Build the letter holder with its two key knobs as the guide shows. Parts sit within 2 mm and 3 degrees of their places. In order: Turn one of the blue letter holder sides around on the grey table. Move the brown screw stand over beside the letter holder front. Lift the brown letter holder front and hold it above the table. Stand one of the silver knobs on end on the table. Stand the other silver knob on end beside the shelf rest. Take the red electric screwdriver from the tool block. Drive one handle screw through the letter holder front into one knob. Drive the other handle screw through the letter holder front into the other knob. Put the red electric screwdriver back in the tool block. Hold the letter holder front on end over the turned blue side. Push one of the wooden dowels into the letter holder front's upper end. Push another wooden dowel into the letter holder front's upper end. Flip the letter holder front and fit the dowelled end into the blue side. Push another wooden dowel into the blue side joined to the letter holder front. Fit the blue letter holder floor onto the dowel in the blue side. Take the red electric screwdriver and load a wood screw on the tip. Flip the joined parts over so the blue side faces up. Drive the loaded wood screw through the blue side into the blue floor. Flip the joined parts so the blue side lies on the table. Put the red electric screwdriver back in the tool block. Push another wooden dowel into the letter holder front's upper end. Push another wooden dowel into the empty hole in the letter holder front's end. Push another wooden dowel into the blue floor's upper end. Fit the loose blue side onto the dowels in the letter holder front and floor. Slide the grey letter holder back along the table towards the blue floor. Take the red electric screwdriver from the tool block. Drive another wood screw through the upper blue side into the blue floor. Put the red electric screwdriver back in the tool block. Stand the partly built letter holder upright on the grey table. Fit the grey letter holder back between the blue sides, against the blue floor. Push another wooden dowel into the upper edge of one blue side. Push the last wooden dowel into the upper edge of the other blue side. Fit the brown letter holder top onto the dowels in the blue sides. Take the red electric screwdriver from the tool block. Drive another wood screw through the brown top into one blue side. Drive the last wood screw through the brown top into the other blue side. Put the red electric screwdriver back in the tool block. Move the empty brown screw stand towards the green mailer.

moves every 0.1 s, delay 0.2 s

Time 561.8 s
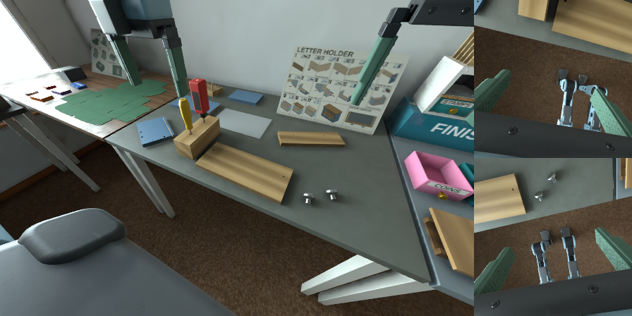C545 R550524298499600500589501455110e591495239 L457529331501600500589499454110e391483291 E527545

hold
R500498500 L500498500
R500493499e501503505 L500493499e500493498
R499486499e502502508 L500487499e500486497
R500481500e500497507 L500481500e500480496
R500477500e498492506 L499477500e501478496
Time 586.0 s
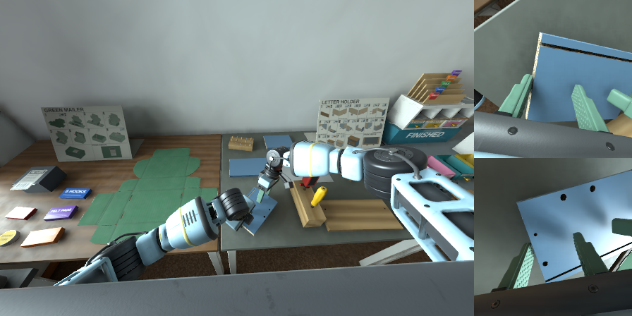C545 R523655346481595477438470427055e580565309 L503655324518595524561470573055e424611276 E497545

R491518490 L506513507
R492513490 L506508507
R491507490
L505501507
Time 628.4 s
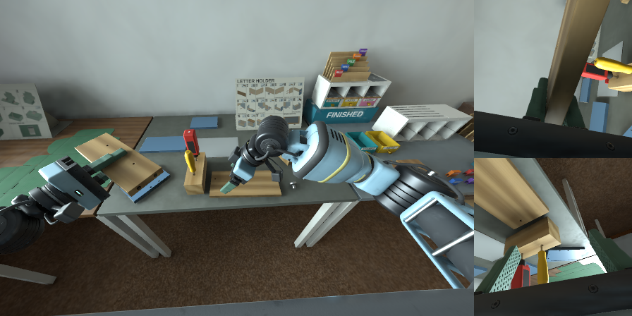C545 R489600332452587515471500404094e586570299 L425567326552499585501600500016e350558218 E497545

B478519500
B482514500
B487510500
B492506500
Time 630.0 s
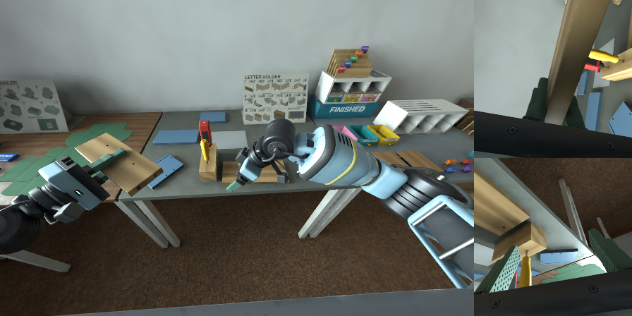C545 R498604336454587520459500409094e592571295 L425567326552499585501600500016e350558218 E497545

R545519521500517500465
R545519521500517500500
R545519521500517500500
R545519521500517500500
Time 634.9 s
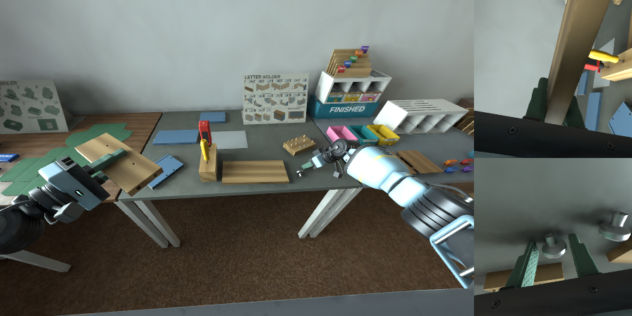C545 R583644386474586543415501447032e600577288 L425567326552499585501600500016e350558218 E497545

hold
hold
hold
R501487499501498497500
R502475499504494494500
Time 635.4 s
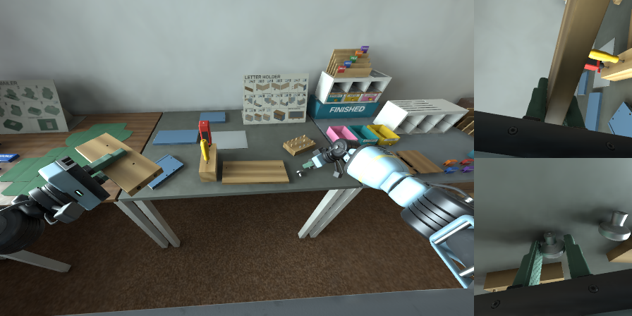C545 R583644386474587543415501447031e600577288 L425567326552499585501600500016e350558218 E497545

R503476497508488488500
R502486493510482482500
R502491493512479479500
R502493493513479479500
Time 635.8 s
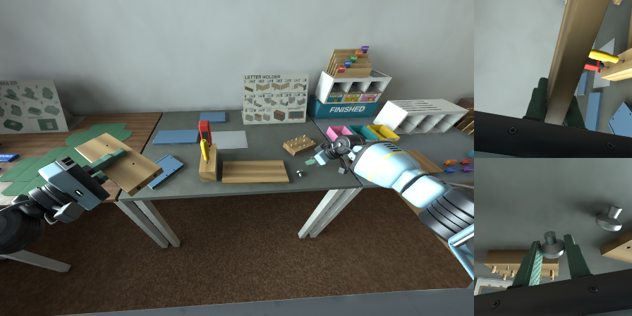C545 R584635385482586548427521435031e608573284 L425567326552499585501600500016e350558218 E497545

R502496493512479479500
R501497493512479479500
R501498493512480479500
R501498492513480478500
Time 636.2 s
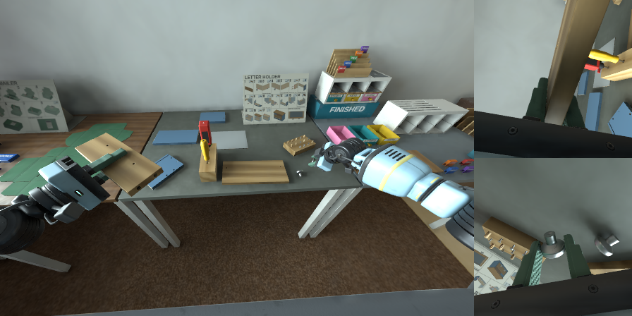C545 R584633382492580559463553424031e615572279 L425567326552499585501600500016e350558218 E497545

R501498493513479479500
R501498493512479479500
R501498493512479479500
R500498493512479479500
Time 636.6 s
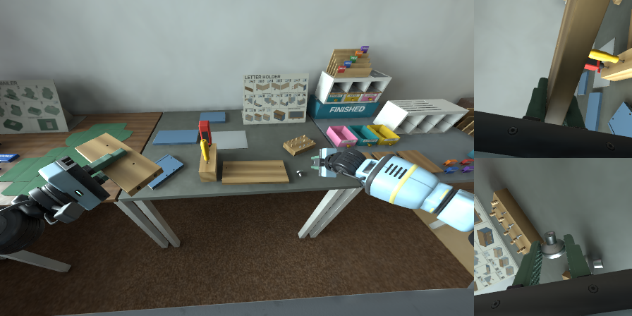C545 R585632378496570572507572431031e620571274 L425567326552499585501600500016e350558218 E497545

R499498493513480479500
R498498493512480479500e507507486
R498499493510483483500e504519482
R500499495508487487500e500527479
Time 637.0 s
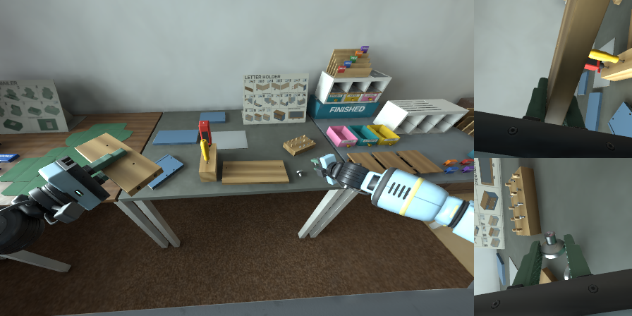C545 R584631376493559581545574450031e623572269 L425567326552499585501600500016e350558218 E497545

R500499495507489489500e498527480
R501498495508488487500e497523481
R500499493510484483500e498519481
R499498492512481480500e501513482
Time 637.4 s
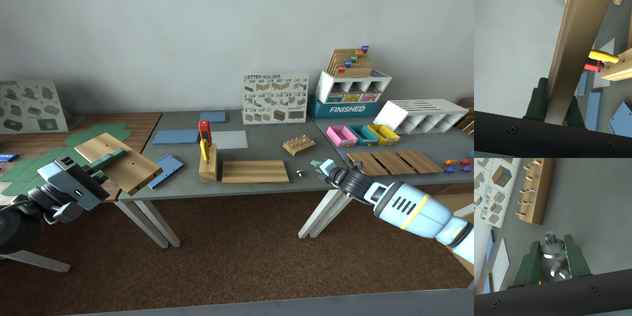C545 R584630373487551585568567470031e623581261 L425567326552499585501600500016e350558218 E497545

R498500491512479478500e503506486
R498501491513479478500e505499490
R497504491513479479500e505495494
R497510490512479479500e505495497
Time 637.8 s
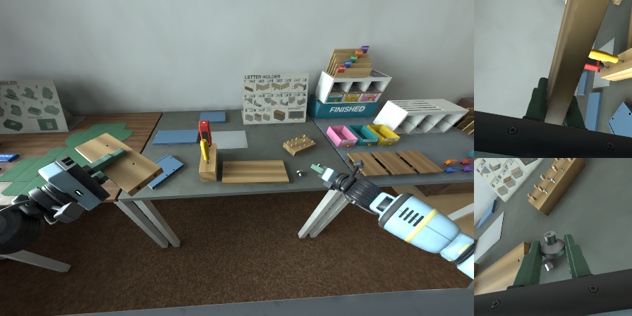C545 R583630369474540588591541508031e624586253 L425567326552499585501600500016e350558218 E497545

R498512491512479478500
R498516491511482481500
R498518493508487487500
R498519496504492492500
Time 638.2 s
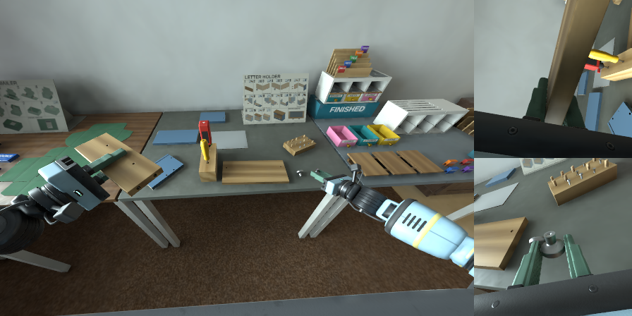C545 R582635365459535584591508540031e626584253 L425567326552499585501600500016e350558218 E497545

R499515499
R500511499
R500506500
hold
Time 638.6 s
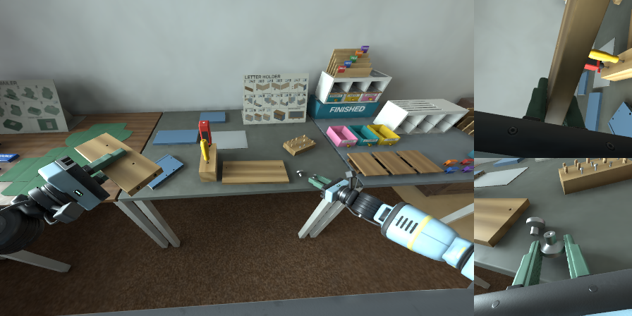C545 R581642364456535583588500547031e624585254 L425567326552499585501600500016e350558218 E497545

R500500500
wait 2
R500501500
R500502500e500498502
hold
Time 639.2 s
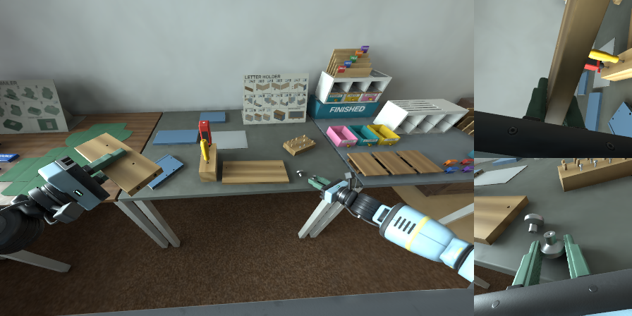C545 R582643364456535583588500547031e624586254 L425567326552499585501600500016e350558218 E497545

hold
hold
R500501500500500500520
hold
hold
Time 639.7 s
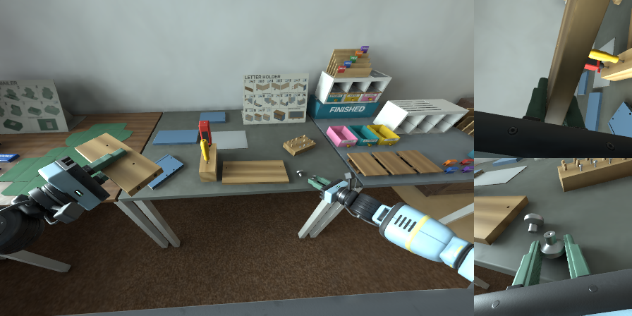C545 R582643364456535583588500547031e624586254 L425567326552499585501600500016e350558218 E497545

hold
hold
hold
R503490496
R506478493
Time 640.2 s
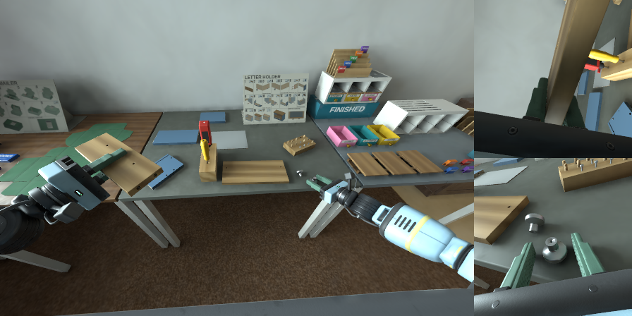C545 R581643364456535583588500547050e624586254 L425567326552499585501600500016e350558218 E497545

R507470493498504504500
R506471495494509510500
R504476501491514515500
R502482507489518519500e493520487
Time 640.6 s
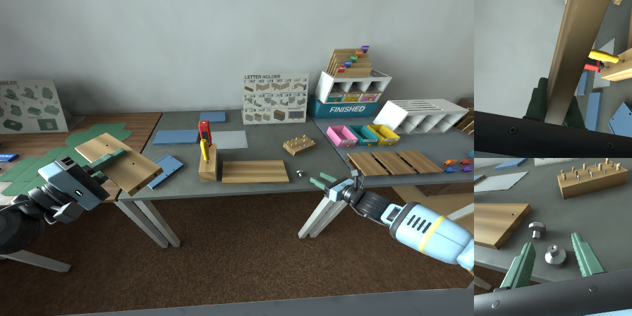C545 R584633362458535584590505543051e629581249 L425567326552499585501600500016e350558218 E497545

R502489509488520520500e485532488
R503494507488520520500
R504497508488520520500
R503500508488520521500
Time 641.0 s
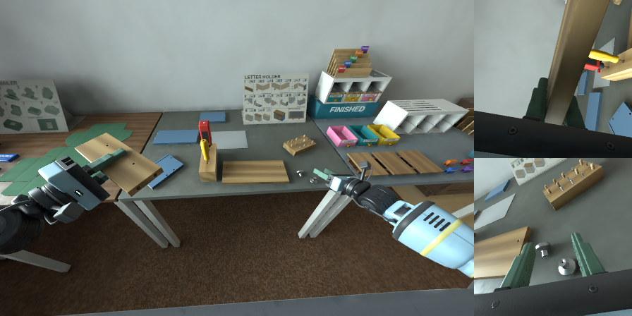C545 R584627364469539587593532519051e626588245 L425567326552499585501600500016e350558218 E497545

R502501508488521521500
R502502508488521520500
R501501508488520520500
R501501508488520520500
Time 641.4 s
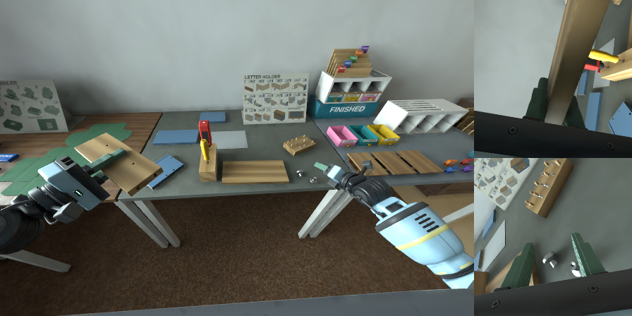C545 R586626367484549586575562479051e613602247 L425567326552499585501600500016e350558218 E497545

R501502507488520520500
R501502507488520520500
R500502506488520520500
R500502506488520520500
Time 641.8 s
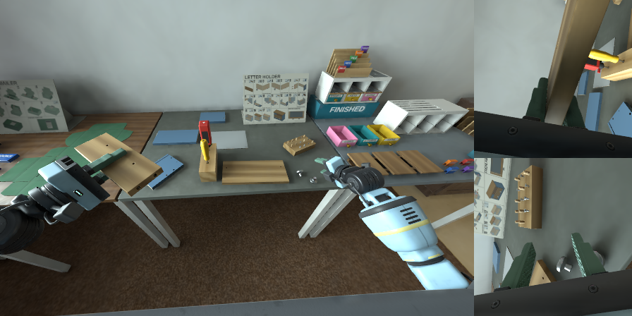C545 R587627370492559581548573451051e606607252 L425567326552499585501600500016e350558218 E497545

R499502506487520520500
R499502507487520520500
R499502507488520520500
R499502506488520520500e490492520
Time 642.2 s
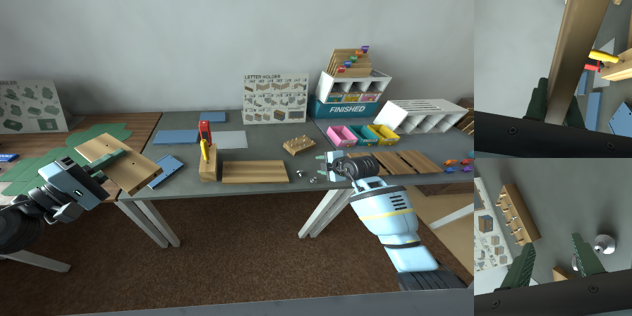C545 R587628373495571570507571429051e597608260 L425567326552499585501600500016e350558218 E497545

R499501505488520520500e499486520
R499501506488520520500e500485519
R499503506488520520500
R497506506488519521500e494488518
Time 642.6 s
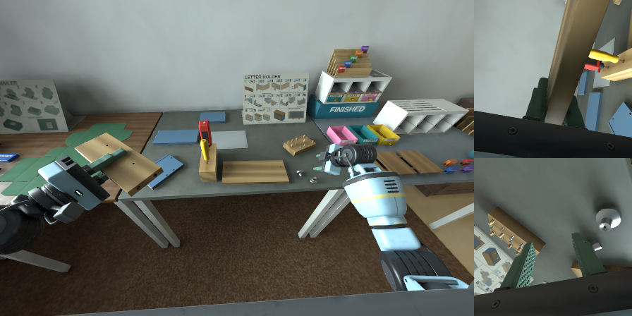C545 R586629376490582557459549423051e592603272 L425567326552499585501600500016e350558218 E497545

R497507506488519520500e497487517
R499508506488519519500
R498508505490516516500
R498506504493512512500
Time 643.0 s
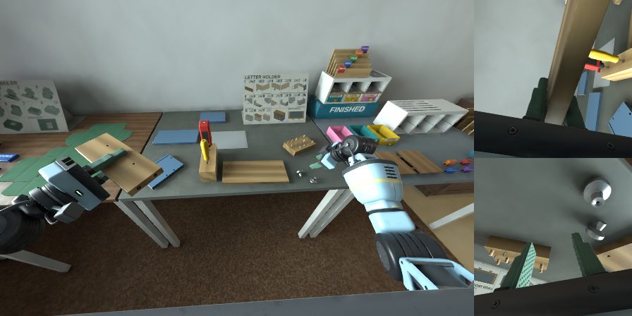C545 R586631379481586547430522432051e590599278 L425567326552499585501600500016e350558218 E497545

R499504502496507507500
hold
R500500500
hold
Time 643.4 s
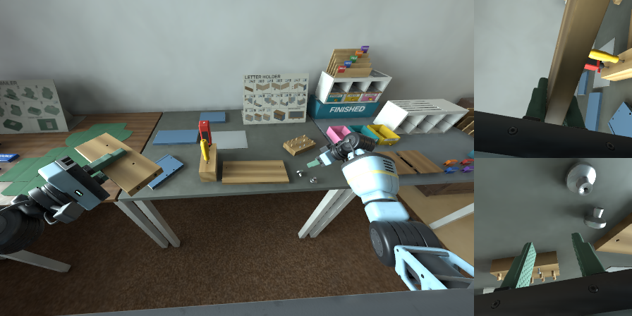C545 R585634380473587542416500445051e588596282 L425567326552499585501600500016e350558218 E497545

R499498499500501500500
R495489495500504500500
R488481489500509500500
R477486479500516500500e502520478
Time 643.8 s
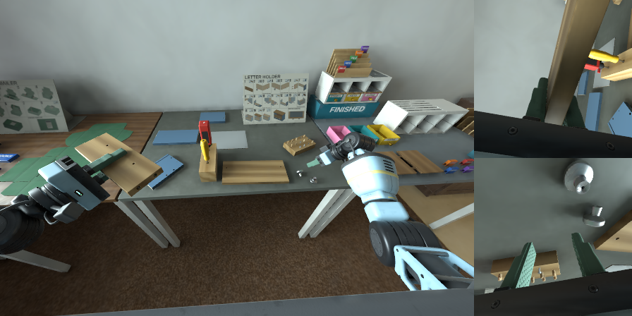C545 R584633380473587542415500447051e588596282 L425567326552499585501600500016e350558218 E497545

R469499473500520500500e506522472
R474513478500516500500e506517476
R484520487500509500500e506509485
R493515494500504500500e505503492
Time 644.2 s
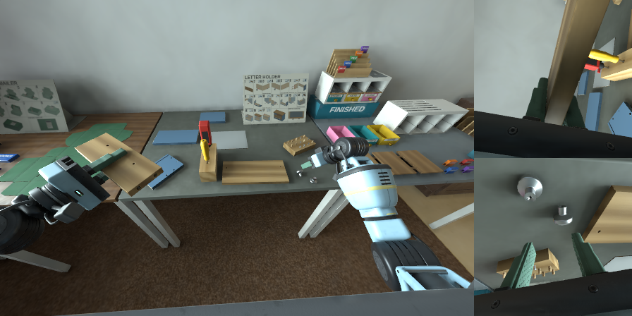C545 R573630371485586548405500470051e589606271 L425567326552499585501600500016e350558218 E497545

Re503500498
R500500500
hold
R500501501
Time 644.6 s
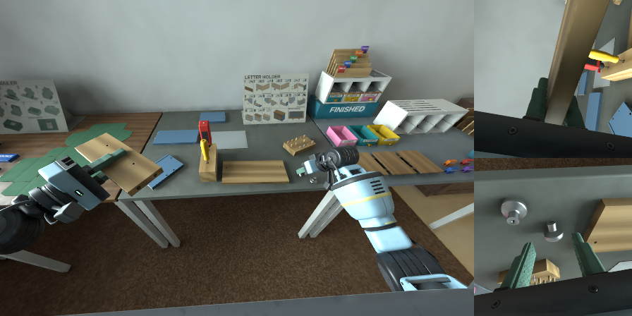C545 R571634369487586549404500473051e591606269 L425567326552499585501600500016e350558218 E497545

R499507504499502500500
R497514507499503500500
R496516509
R497515509500501500500
R498512507
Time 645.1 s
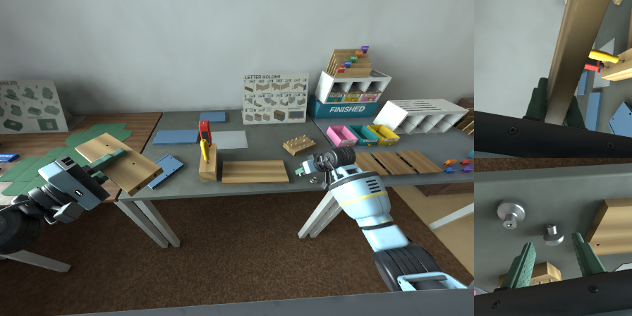C545 R571637371488587548403500475051e589606270 L425567326552499585501600500016e350558218 E497545

R498510505e499498503
R499506503e501498502
Re501499500
hold
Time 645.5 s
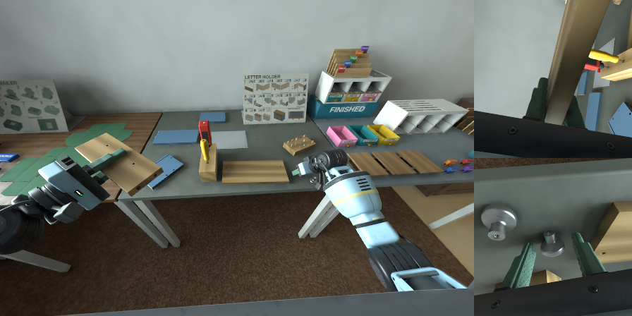C545 R569643374488587548403500476051e587606272 L425567326552499585501600500016e350558218 E497545

R500500500
R500500500500500500460
R500500500500500500460
R500500500500500501460
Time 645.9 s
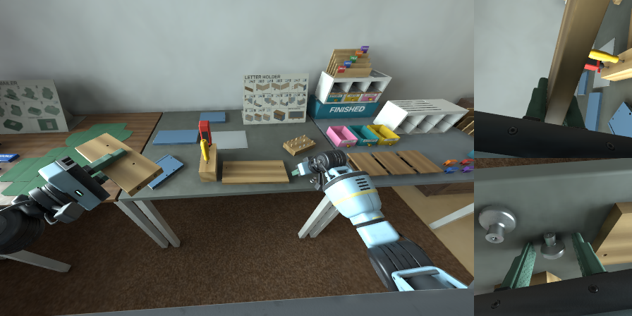C545 R569644374488587548403500476043e587606272 L425567326552499585501600500016e350558218 E497545

R500500500500500501469
R500500500500500500500
hold
hold
hold
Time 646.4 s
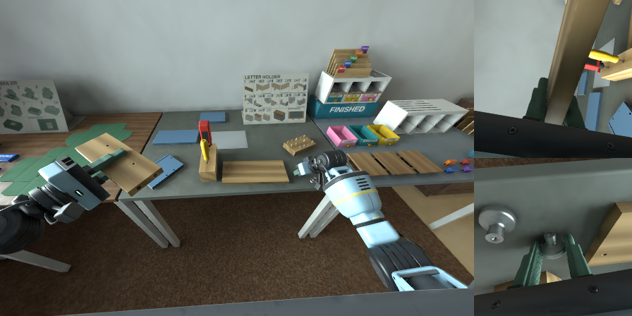C545 R569644374488587548403500476031e587606272 L425567326552499585501600500016e350558218 E497545

hold
R502487500499502502500
R505473500498504505500
R511467498495510511500
R516471496492517518500
R518476496492520522500
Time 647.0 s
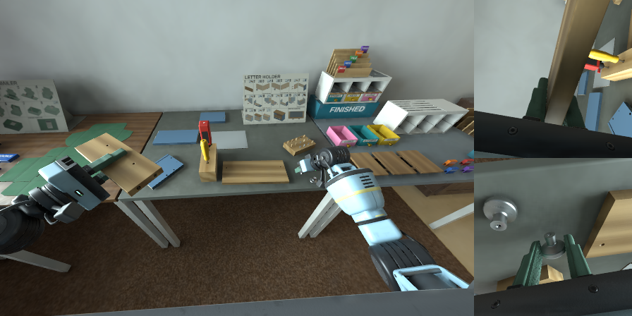C545 R570638374486587547402496479031e588604273 L425567326552499585501600500016e350558218 E497545

R518482495491520523500
R518489495491520522500
R518493496491520522500e498500501
R518497496491521522500
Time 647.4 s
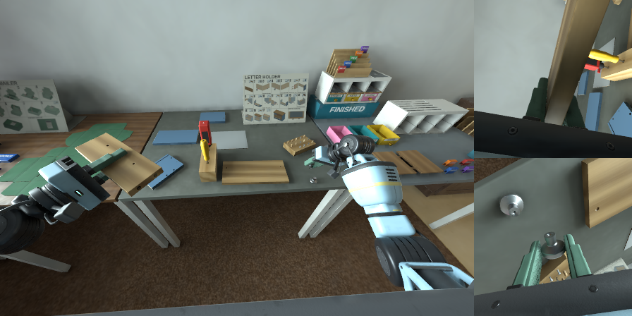C545 R578627372472586543407465508031e591602275 L425567326552499585501600500016e350558218 E497545

R518498497491521522500
R519499497491520522500
R519499497492520522500
R519498497492520522500
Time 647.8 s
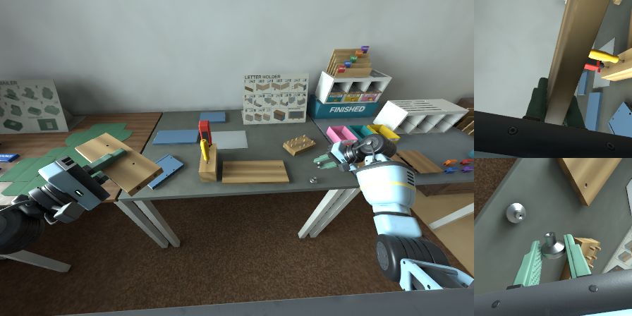C545 R586625371457580543431441541031e591602275 L425567326552499585501600500016e350558218 E497545

R519498497491520522500
R520498498491521522500e499501500
R520498498491521522500
R519498498491520522500
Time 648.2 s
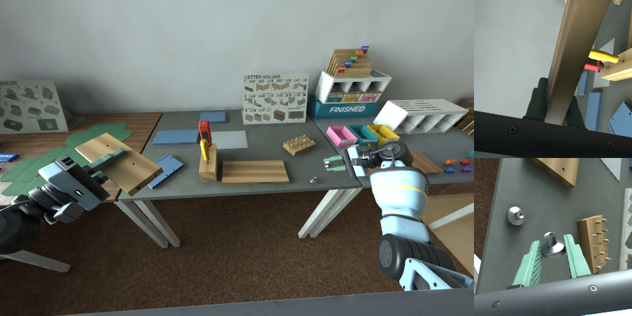C545 R594625369445568548470430565031e592602274 L425567326552499585501600500016e350558218 E497545

R520498498491520522500
R520498498491520522500
R521498498492520522500
R521499498492520522500e497504498
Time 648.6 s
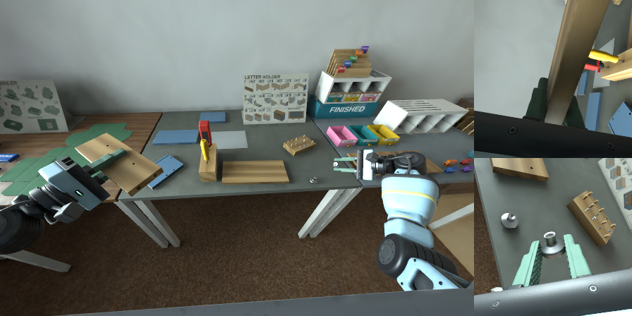C545 R604623368441554559521439577031e592603273 L425567326552499585501600500016e350558218 E497545

R522502498491520522500e496504498
R522509499491521522500e497504497
R522516499491521522500e497504496
R522524498491520522500e498504497
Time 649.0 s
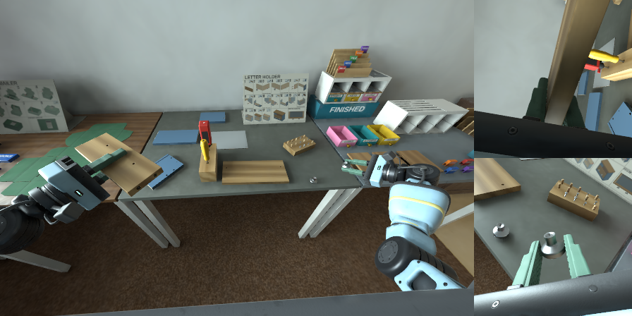C545 R613624367444543571561463570031e591604272 L425567326552499585501600500016e350558218 E497545

R521531498492519521500e500503497
R515530498494514515500e501501498
R509525499496508508500
R504518500498504503500
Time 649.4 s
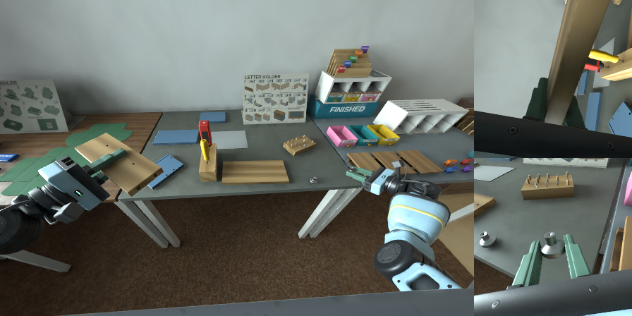C545 R622633367453536580584491553031e591605271 L425567326552499585501600500016e350558218 E497545

R501512500
R500507500
hold
hold
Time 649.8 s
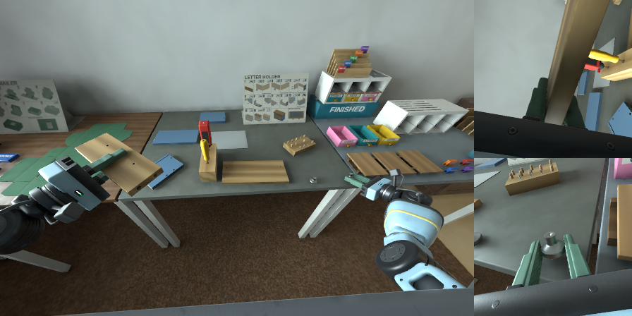C545 R624642366457535583589500546031e592604271 L425567326552499585501600500016e350558218 E497545

hold
R500501500
R500502500
hold
hold
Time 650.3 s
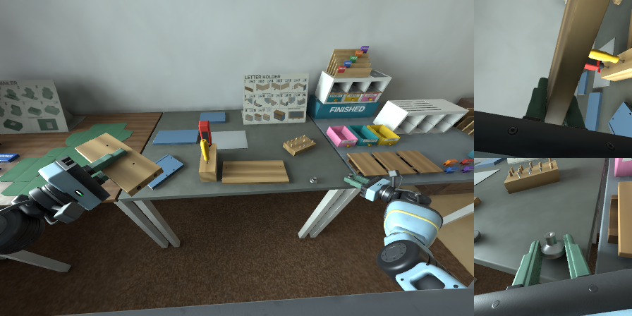C545 R624643366457536583588499547031e592604271 L425567326552499585501600500016e350558218 E497545

R500501500500500501520
hold
hold
hold
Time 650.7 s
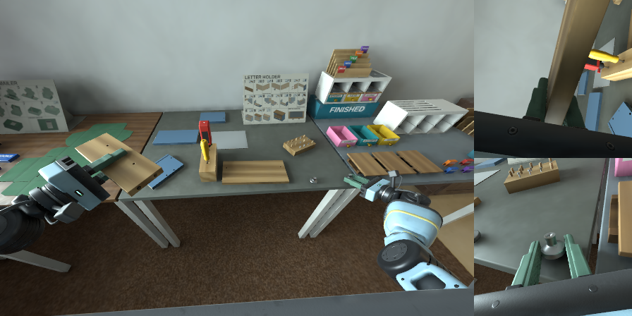C545 R624643366456535583588500547046e593604271 L425567326552499585501600500016e350558218 E497545

hold
hold
R503492497
R505481493
R505473491
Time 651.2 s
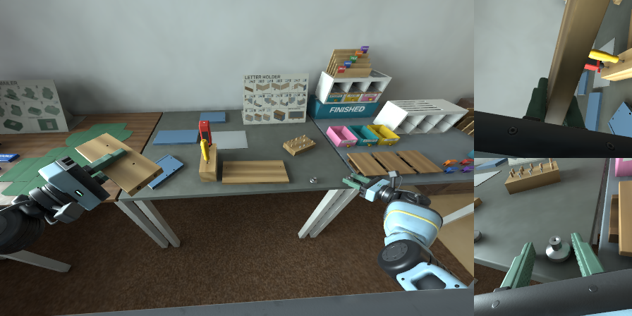C545 R624643366456535583588500547051e592605270 L425567326552499585501600500016e350558218 E497545

R504469491
R503464494e496503500
R502462497e496500503
R501466500e499498504
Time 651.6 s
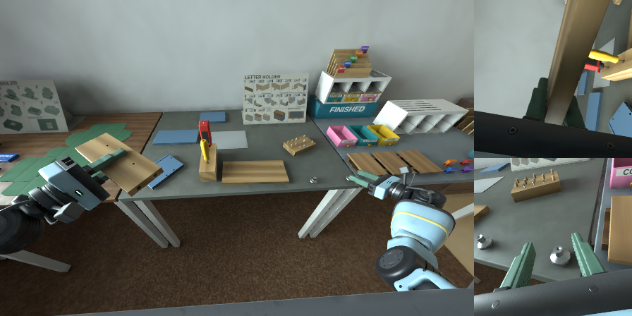C545 R626630363456535583588500547051e590607268 L425567326552499585501600500016e350558218 E497545

R500475500e500498503
R500487500
hold
hold
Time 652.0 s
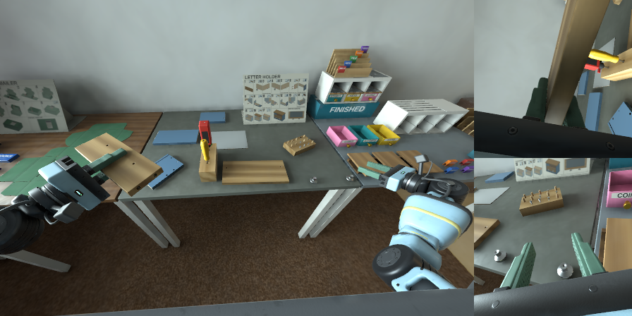C545 R626618362456535583588500547051e590607269 L425567326552499585501600500016e350558218 E497545

B501500501
R500499500 B505499509
B512499524
B519498542
